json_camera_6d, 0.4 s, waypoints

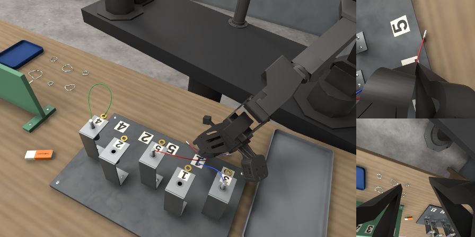R -243 -382 771, -4 76 65, 98 -9 16, 46. L 62 89 619, -43 52 74, 79 -19 59, 0. Camera 1408, 6 -64 -76
{"right": {"position": [-0.243, -0.382, 0.771], "rotation": [-0.178, -0.649, 0.739, 0.983, -0.086, 0.162], "gripper": 0.046}, "left": {"position": [0.062, 0.089, 0.619], "rotation": [-0.447, -0.831, 0.330, 0.786, -0.190, 0.588], "gripper": 0.000}}

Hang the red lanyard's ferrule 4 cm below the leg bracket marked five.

{"right": {"position": [-0.243, -0.382, 0.771], "rotation": [-0.180, -0.649, 0.739, 0.983, -0.085, 0.164], "gripper": 0.046}, "left": {"position": [0.063, 0.088, 0.621], "rotation": [-0.451, -0.830, 0.328, 0.787, -0.196, 0.585], "gripper": 0.000}}
